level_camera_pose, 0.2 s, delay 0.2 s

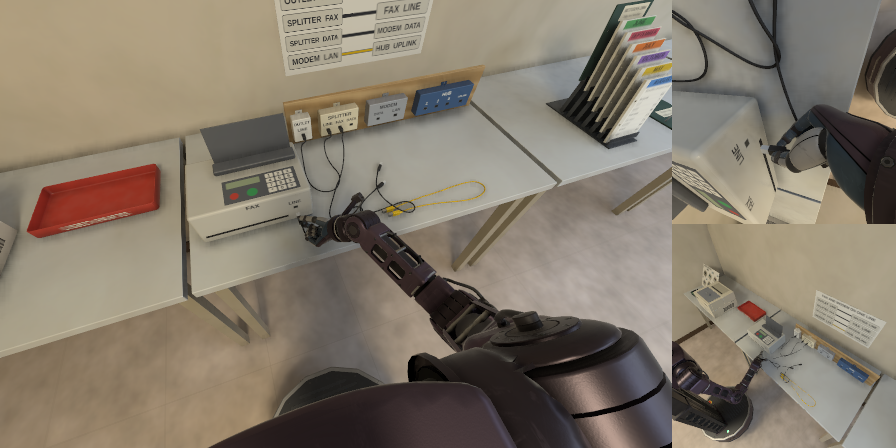R -91 593 422, -90 3 44, 3 100 -2, 0, tips 12 31 104, 13 49 106, 5 38 53, -8 36 48, -18 34 43. Base. Head -19 55. Camera 656, 0 82 57, 100 0 0
R477648355410503544503600498000t500500500i500500500m500500500r500500500l500500500 B500500500 E500500

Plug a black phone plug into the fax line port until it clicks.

R477649357411502545501600497000t501508498i501492497m500500501l500499501
